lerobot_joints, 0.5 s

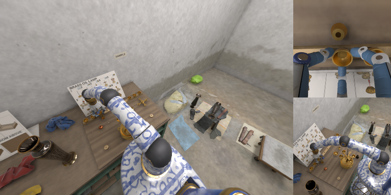R joints -7 70 15 53 -17 58 -37, 662 144 49, 0 0 -100, 53 85 0, 37, tips 0 -27 146, 23 14 147, -22 13 147. Torso joints 584. Base. Camera 3 104 826, 53 -40 -75, -60 -80 0
{"j1.pos": -7.0, "j2.pos": 70.4, "j3.pos": 14.9, "j4.pos": 53.5, "j5.pos": -16.9, "j6.pos": 57.9, "j7.pos": -36.8, "grip.pos": 26, "thumb_x.pos": 0.0, "thumb_y.pos": -26.6, "thumb_z.pos": 146.5, "index_x.pos": 22.9, "index_y.pos": 13.6, "index_z.pos": 146.8, "middle_x.pos": -22.2, "middle_y.pos": 12.9, "middle_z.pos": 146.6, "t1.pos": 583.7, "forward.pos": 0.0, "left.pos": 0.0, "turn_left.pos": 0.0}

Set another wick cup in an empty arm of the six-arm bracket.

{"j1.pos": -7.0, "j2.pos": 70.4, "j3.pos": 14.9, "j4.pos": 53.5, "j5.pos": -16.9, "j6.pos": 57.9, "j7.pos": -36.8, "grip.pos": 13, "thumb_x.pos": 0.0, "thumb_y.pos": -21.0, "thumb_z.pos": 143.6, "index_x.pos": 14.6, "index_y.pos": 7.7, "index_z.pos": 143.0, "middle_x.pos": -15.0, "middle_y.pos": 8.7, "middle_z.pos": 143.5, "t1.pos": 583.6, "forward.pos": 0.0, "left.pos": 0.0, "turn_left.pos": 0.0}
